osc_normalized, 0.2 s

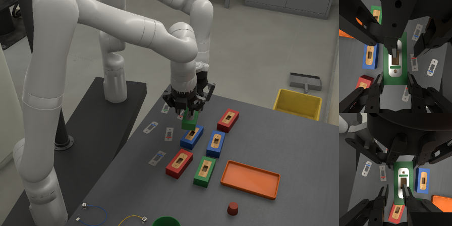R 421 -16 152, 0 31 -95, 100 -1 0, 31. L 439 47 128, 0 -30 -95, -100 1 -1, 44. Camera 553 -933 905, -15 76 -64, 98 20 1

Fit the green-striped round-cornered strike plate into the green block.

[-0.001, -0.002, 0.028, 0.000, 0.000, 0.000, 0.27, 0.000, 0.000, 0.000, 0.000, 0.000, 0.000, 0.19]
